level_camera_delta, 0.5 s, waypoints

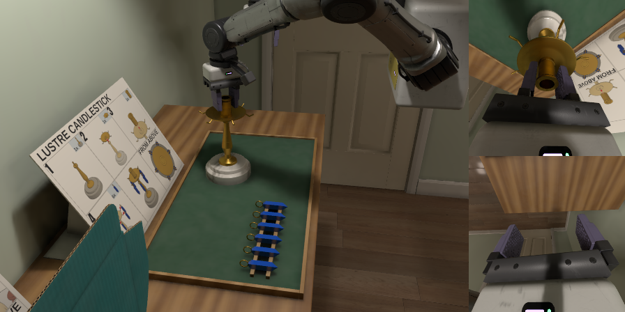R 64 389 1367, -3 100 -3, -100 -3 5, 94. L -35 454 1047, 0 100 0, -91 0 -41, 33. Base. Camera 676, -1 50 86, 100 3 0

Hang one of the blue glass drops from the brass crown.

L500500500500502500511 B500500500
